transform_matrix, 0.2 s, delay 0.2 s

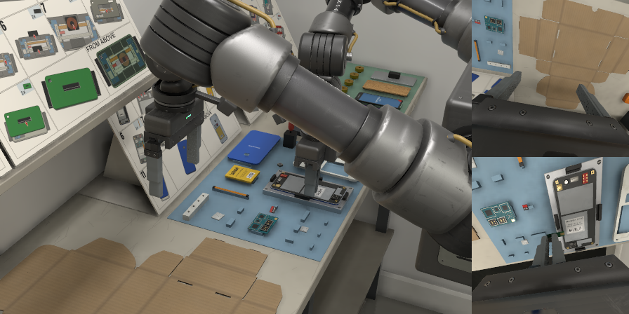R 405 -168 54, 0 0 -100, 3 -100 0, 8. L 537 147 215, 0 0 -100, 0 100 0, 110. Base. Camera 18 1048 823, 36 -79 -49, -90 -43 4
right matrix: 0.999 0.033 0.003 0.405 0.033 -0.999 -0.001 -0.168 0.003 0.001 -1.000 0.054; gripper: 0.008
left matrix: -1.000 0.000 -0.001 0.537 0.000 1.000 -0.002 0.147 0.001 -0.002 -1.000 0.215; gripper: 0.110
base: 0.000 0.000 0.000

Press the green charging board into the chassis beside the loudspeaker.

right matrix: 0.999 0.042 0.002 0.364 0.042 -0.999 0.001 -0.230 0.002 0.000 -1.000 0.041; gripper: 0.000
left matrix: -1.000 0.000 0.000 0.537 0.000 1.000 0.000 0.147 0.000 0.000 -1.000 0.215
